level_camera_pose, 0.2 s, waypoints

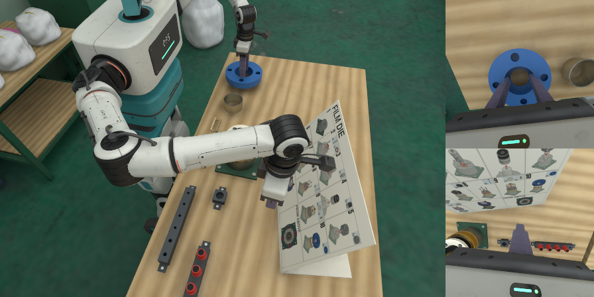R 106 636 319, 0 100 0, -33 0 -94, 0. L 74 770 1026, 0 100 0, -25 0 -97, 56. Base. Camera 824, -2 79 61, 100 3 0
R526659330500600500467500406000 L519693507500600500475500403056 B500500500

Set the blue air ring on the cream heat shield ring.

L517685498500600500475500403075
